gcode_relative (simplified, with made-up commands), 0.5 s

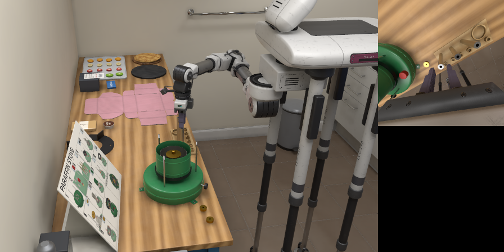R 548 -129 935, 0 0 -100, -34 -94 0, 28. Base. Camera 802 1393 1768, -16 -86 -48, -98 18 1

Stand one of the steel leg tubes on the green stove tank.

G91 G1 X0.0 Y-0.4 Z-44.6
